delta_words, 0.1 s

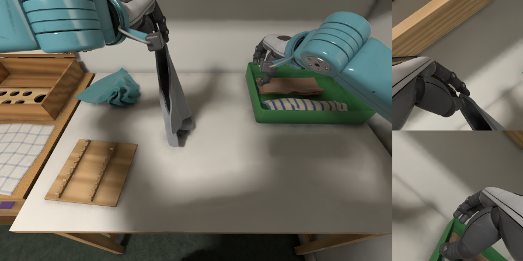R 171 297 438, -9 95 30, -5 -31 95, 52, tips 15 14 124, 21 80 125, 4 80 126. L -79 198 407, 22 85 47, -8 50 -86, 0, tips 16 -42 123, 26 -52 125, 4 -53 124. Base. Head 0 52. Camera 520, 0 78 62, 100 0 0

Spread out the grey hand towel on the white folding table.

R right 0 close 1t500500500i500500500m500500500 L right 0t503479490i494514492m501505497 B500500500
